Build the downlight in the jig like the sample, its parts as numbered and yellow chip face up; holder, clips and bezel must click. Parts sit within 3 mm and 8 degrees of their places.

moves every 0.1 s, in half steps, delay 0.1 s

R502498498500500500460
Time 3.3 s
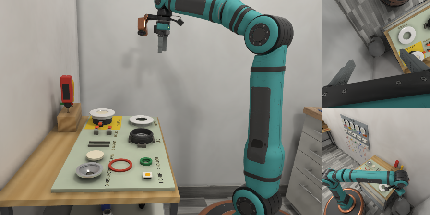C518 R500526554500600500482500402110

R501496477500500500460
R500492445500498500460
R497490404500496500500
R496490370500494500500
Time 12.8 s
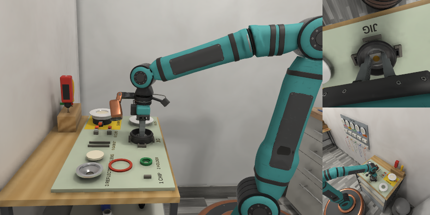C518 R484600462500600500511500401025

hold
hold
hold
R502498500500500500506
hold
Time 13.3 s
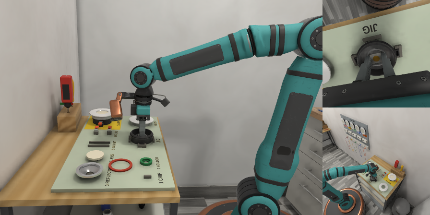C518 R484600462500600500511500401025

hold
hold
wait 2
R502494500
R502490500500500500476
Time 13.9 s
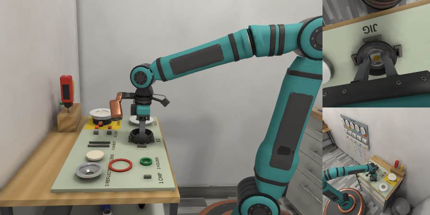C518 R484600462500600500511500401031

hold
hold
hold
hold
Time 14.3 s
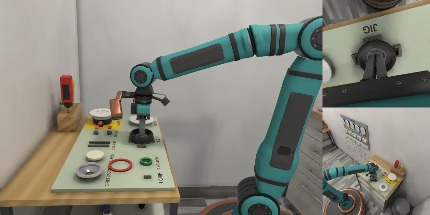C518 R484599462500600500511500401005

hold
hold
hold
R502500500
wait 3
R502502500
R502504500
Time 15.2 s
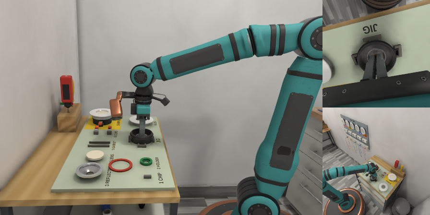C518 R484599462500600500511500401005

R500504500
R500504500
R500502498
R500502498
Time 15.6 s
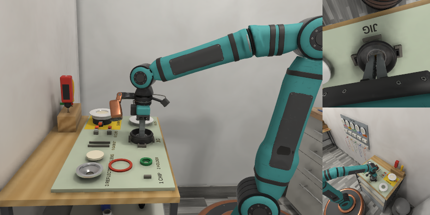C518 R484600462500600500511500401005

hold
hold
hold
R502490500
R502482500
